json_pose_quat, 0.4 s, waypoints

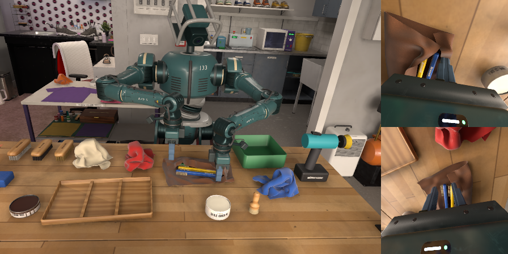R 492 -70 84, 0 -1 -100, -100 1 0, 34. L 545 110 18, 0 0 -100, 100 -1 0, 0. Base. Camera 1350 -55 604, -90 5 -43, 3 100 6
{"right": {"position": [0.492, -0.070, 0.084], "rotation": [0.000, 0.704, -0.710, 0.004], "gripper": 0.034}, "left": {"position": [0.545, 0.110, 0.018], "rotation": [0.000, 0.709, 0.705, 0.001], "gripper": 0.000}, "base": [0.000, 0.000, 0.000]}

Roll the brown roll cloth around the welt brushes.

{"right": {"rotation": [0.001, 0.704, -0.710, 0.004]}, "left": {"position": [0.578, 0.142, 0.016], "rotation": [0.019, 0.709, 0.705, 0.016]}}
